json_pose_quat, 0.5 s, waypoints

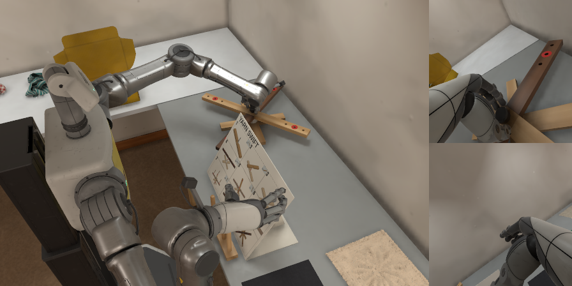R 422 -369 456, 53 73 -43, 81 -59 0, 104, tips 9 -10 133, 25 112 135, 7 113 135, -11 113 131. L 731 335 90, 0 0 -100, 18 -98 0, 37, tips 14 -24 134, 26 -77 135, 7 -77 135, -11 -44 71. Base. Camera 193 -866 1125, 20 70 -69, 94 -33 -6
{"right": {"position": [0.422, -0.369, 0.456], "rotation": [0.243, -0.752, -0.383, -0.478], "gripper": 0.104, "thumb": [0.009, -0.010, 0.133], "index": [0.025, 0.112, 0.135], "middle": [0.007, 0.113, 0.135], "ring": [-0.011, 0.113, 0.131]}, "left": {"position": [0.731, 0.335, 0.090], "rotation": [0.001, 0.996, 0.091, 0.001], "gripper": 0.037, "thumb": [0.014, -0.024, 0.134], "index": [0.026, -0.077, 0.135], "middle": [0.007, -0.077, 0.135], "ring": [-0.011, -0.044, 0.071]}, "base": [0.000, 0.000, 0.000]}

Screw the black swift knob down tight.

{"right": {"rotation": [0.244, -0.754, -0.382, -0.476]}, "left": {"rotation": [-0.001, 0.996, 0.091, -0.001], "gripper": 0.026, "thumb": [0.014, -0.028, 0.134], "index": [0.026, -0.070, 0.135], "middle": [0.007, -0.071, 0.135]}, "base": [0.000, 0.000, -0.001]}
